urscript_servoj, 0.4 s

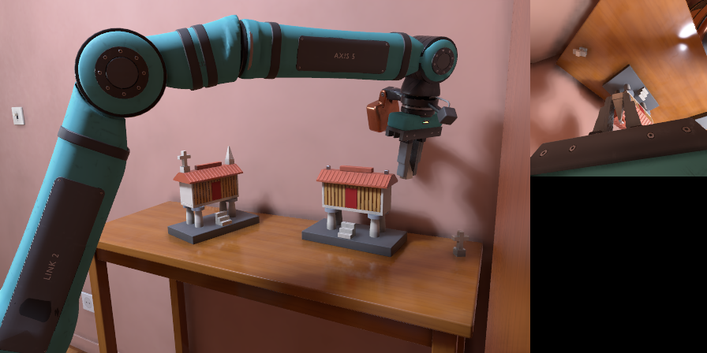R joints -14 18 74 10 89 -101, 807 227 186, -7 16 -98, -91 -42 -1, 17. Camera 448 -567 349, 7 98 -20, 100 -8 -4
servoj([-0.2467, 0.3200, 1.2952, 0.1719, 1.5468, -1.7630])
rq_move(215)

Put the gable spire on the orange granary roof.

servoj([-0.3209, 0.3433, 1.1951, 0.1537, 1.6820, -2.0711])
rq_move(254)
